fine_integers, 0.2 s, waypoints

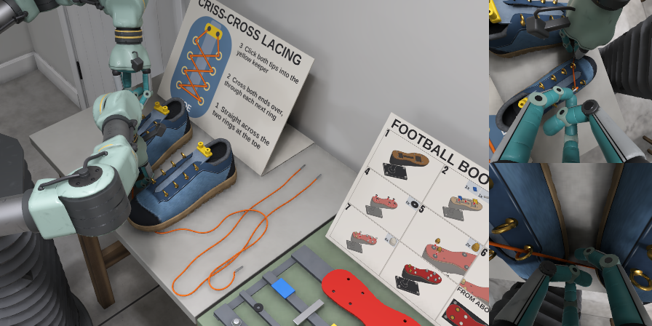R 457 19 32, 2 18 -98, -7 -98 -18, 21, tips 0 23 115, 14 8 147, -14 8 147. L 483 130 146, -13 -43 -89, -78 -51 36, 9, tips 0 -27 101, 6 -1 144, -5 -1 144. Base. Camera 460 -954 1000, 18 69 -70, 97 -26 0
45687,1897,3177,-29610,1079,-143,2077,0,2346,11450,1368,808,14678,-1365,797,14655,48337,12992,14602,23908,-12188,1072,940,0,-2747,10074,585,-98,14359,-458,-108,14373,0,0,0

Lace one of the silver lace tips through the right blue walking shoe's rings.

45696,1893,3191,-29611,1084,-145,841,0,2340,11449,568,308,14578,-565,296,14555,48338,12979,14612,23906,-12187,1071,1566,0,-2740,10079,-795,-12,13636,1210,85,13351,-1,-16,-1
